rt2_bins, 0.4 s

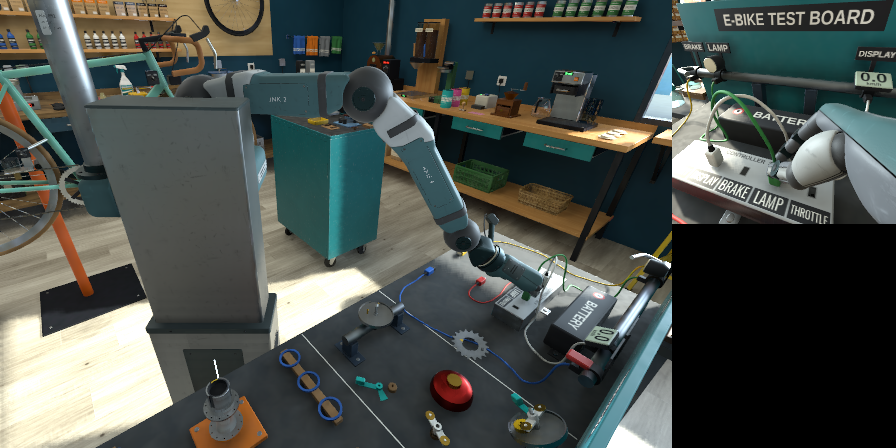R -71 -737 78, 38 -54 -75, -81 -59 2, 0, tips 17 41 124, 17 56 125, 6 45 63. Base. Camera -691 -253 597, 87 -3 -49, -2 -100 2

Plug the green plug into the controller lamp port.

0 125 128 146 127 128 127 217 125 94 138 123 160 139 128 127 136 128 128 128
